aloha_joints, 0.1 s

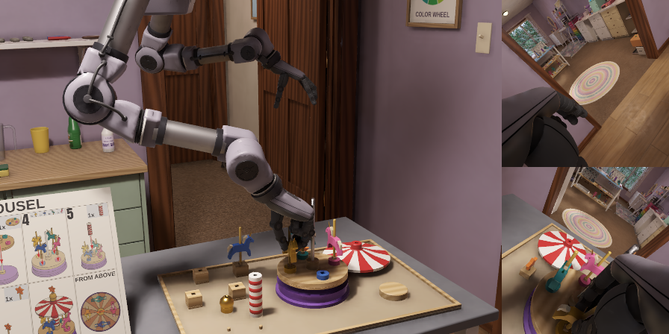R joints -33 13 108 25 -41 -17, 268 -298 123, -3 5 -100, 97 25 -2, 7, tips 15 34 124, 21 55 126, 5 56 125, -12 43 56, -28 40 51. L joints -29 31 131 12 -59 25, 359 351 311, 7 0 -100, -100 -2 -7, 96, tips 15 12 123, 26 -105 124, 5 -106 125, -16 -106 122, -40 -102 103. Torso joints 736. Base. Camera 139 -1402 612, 4 96 -28, 100 -5 -2
[-0.498, 0.545, 2.289, 0.202, -1.036, 0.428, 1.00, 0.015, 0.012, 0.123, 0.026, -0.105, 0.124, 0.005, -0.106, 0.125, -0.016, -0.106, 0.122, -0.040, -0.102, 0.103, -0.569, 0.232, 1.888, 0.430, -0.708, -0.292, 0.07, 0.015, 0.034, 0.124, 0.021, 0.055, 0.126, 0.005, 0.056, 0.125, -0.012, 0.043, 0.056, -0.028, 0.040, 0.051, 0.736, 0.000, 0.000, 0.000]

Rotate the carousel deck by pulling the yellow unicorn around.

[-0.499, 0.545, 2.290, 0.202, -1.036, 0.429, 1.00, 0.015, 0.012, 0.123, 0.026, -0.105, 0.124, 0.005, -0.106, 0.125, -0.016, -0.106, 0.122, -0.040, -0.102, 0.103, -0.591, 0.238, 1.881, 0.464, -0.633, -0.324, 0.00, 0.017, 0.046, 0.120, 0.021, 0.048, 0.123, 0.005, 0.052, 0.123, -0.012, 0.043, 0.056, -0.027, 0.040, 0.051, 0.736, 0.000, 0.000, 0.000]
